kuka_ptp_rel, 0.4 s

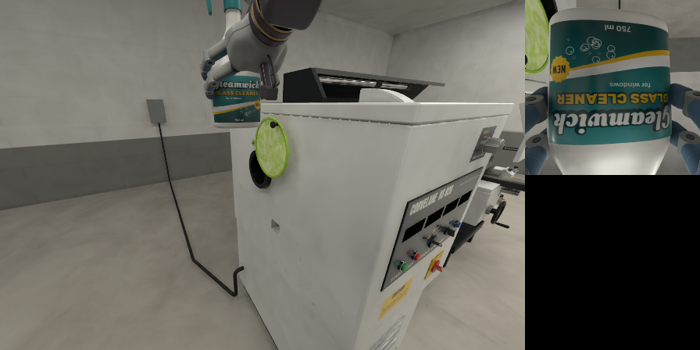R joints 0 -30 113 0 31 -91, 646 0 1559, 91 0 -41, 0 100 0, 93, tips 19 -56 147, 18 53 147, -18 54 147, -18 -53 147. Torso joints 510. Base. Head -27 21. Camera 239 147 1522, 83 -43 -35, -46 -89 0

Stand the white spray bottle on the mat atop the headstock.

GRIP(78.2)
SET_base({forward 104.1, left 4.5, turn_left 0.21})
